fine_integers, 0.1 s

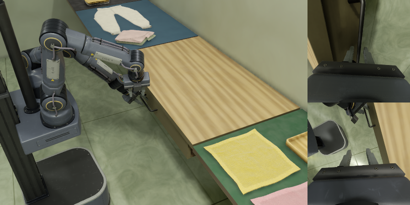R 399 -334 268, 13 35 -93, 94 -35 0, 45. L 535 -120 42, 64 -7 -76, -76 9 -64, 30. Base. Camera -72 -1370 1032, 38 71 -59, 87 -49 -4
39913,-33438,26814,-23709,-16549,-4553,4468,53535,-12024,4209,-17175,19323,-7026,2960,0,0,0

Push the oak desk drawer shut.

39926,-33432,26804,-23710,-16551,-4553,4468,52394,-11942,5525,-17130,19250,-7080,2960,8,-3,0
